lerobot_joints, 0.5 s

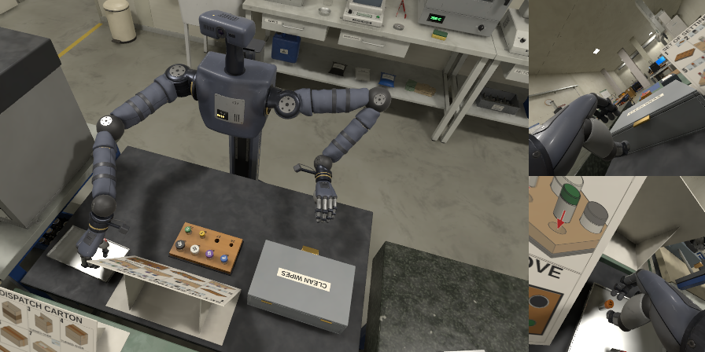R joints 80 31 -93 58 -124 55 -123, 742 -266 862, 0 0 -100, 96 -28 0, 26, tips 14 26 125, 23 68 126, 6 67 125, -10 40 66, -21 39 59. L joints 39 109 -91 138 -54 -60 137, 397 439 957, 70 15 -70, -68 -15 -72, 50, tips 15 -15 124, 21 -79 126, 4 -79 125, -12 -80 122, -27 -82 110. Torso joints 670. Base. Camera 1116 363 2005, -62 -12 -77, -27 96 6
{"right_j1.pos": 80.0, "right_j2.pos": 30.6, "right_j3.pos": -92.7, "right_j4.pos": 58.1, "right_j5.pos": -124.3, "right_j6.pos": 54.8, "right_j7.pos": -123.2, "right_grip.pos": 27, "right_thumb_x.pos": 14.5, "right_thumb_y.pos": 26.4, "right_thumb_z.pos": 124.7, "right_index_x.pos": 23.4, "right_index_y.pos": 67.6, "right_index_z.pos": 125.7, "right_middle_x.pos": 6.1, "right_middle_y.pos": 67.4, "right_middle_z.pos": 125.1, "right_ring_x.pos": -9.7, "right_ring_y.pos": 40.1, "right_ring_z.pos": 65.6, "right_little_x.pos": -21.5, "right_little_y.pos": 38.8, "right_little_z.pos": 59.5, "left_j1.pos": 38.8, "left_j2.pos": 109.1, "left_j3.pos": -91.2, "left_j4.pos": 138.2, "left_j5.pos": -53.6, "left_j6.pos": -59.7, "left_j7.pos": 137.2, "left_grip.pos": 52, "left_thumb_x.pos": 14.6, "left_thumb_y.pos": -14.5, "left_thumb_z.pos": 124.3, "left_index_x.pos": 21.1, "left_index_y.pos": -79.3, "left_index_z.pos": 125.7, "left_middle_x.pos": 4.3, "left_middle_y.pos": -78.9, "left_middle_z.pos": 125.3, "left_ring_x.pos": -12.4, "left_ring_y.pos": -80.0, "left_ring_z.pos": 121.8, "left_little_x.pos": -27.4, "left_little_y.pos": -82.1, "left_little_z.pos": 109.6, "t1.pos": 669.9, "forward.pos": 0.0, "left.pos": 0.0, "turn_left.pos": 0.0}

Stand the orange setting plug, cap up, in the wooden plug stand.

{"right_j1.pos": 79.0, "right_j2.pos": 30.1, "right_j3.pos": -92.9, "right_j4.pos": 57.1, "right_j5.pos": -124.7, "right_j6.pos": 53.6, "right_j7.pos": -122.9, "right_grip.pos": 27, "right_thumb_x.pos": 14.6, "right_thumb_y.pos": 26.3, "right_thumb_z.pos": 124.8, "right_index_x.pos": 23.4, "right_index_y.pos": 67.8, "right_index_z.pos": 125.7, "right_middle_x.pos": 6.2, "right_middle_y.pos": 67.5, "right_middle_z.pos": 125.9, "right_ring_x.pos": -9.7, "right_ring_y.pos": 40.1, "right_ring_z.pos": 65.7, "right_little_x.pos": -21.3, "right_little_y.pos": 38.8, "right_little_z.pos": 59.4, "left_j1.pos": 38.8, "left_j2.pos": 109.1, "left_j3.pos": -91.2, "left_j4.pos": 138.2, "left_j5.pos": -53.6, "left_j6.pos": -59.7, "left_j7.pos": 137.2, "left_grip.pos": 52, "left_thumb_x.pos": 14.8, "left_thumb_y.pos": -15.1, "left_thumb_z.pos": 124.3, "left_index_x.pos": 21.1, "left_index_y.pos": -79.4, "left_index_z.pos": 125.7, "left_middle_x.pos": 4.3, "left_middle_y.pos": -79.0, "left_middle_z.pos": 125.3, "left_ring_x.pos": -12.4, "left_ring_y.pos": -80.2, "left_ring_z.pos": 121.8, "left_little_x.pos": -27.3, "left_little_y.pos": -82.1, "left_little_z.pos": 109.6, "t1.pos": 670.0, "forward.pos": 0.0, "left.pos": 0.0, "turn_left.pos": 0.0}
